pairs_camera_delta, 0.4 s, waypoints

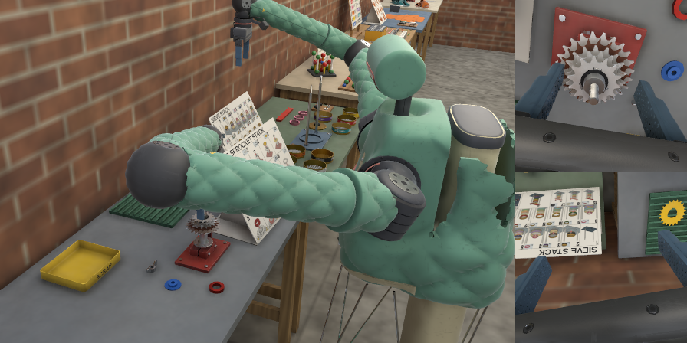R -57 -424 1948, -4 90 44, -20 42 -88, 110. L -144 106 1480, -4 90 43, -36 39 -85, 73. Base. Camera 1738, 4 -90 -44

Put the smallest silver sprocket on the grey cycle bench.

R: position x=+0 y=+0 z=-1 rotation rx=+0.1 ry=+0.0 rz=+0.0 | L: position x=-14 y=+17 z=+18 rotation rx=+0.3 ry=+0.0 rz=+0.2 | base forward=+0 left=+0 turn_left=+0.0
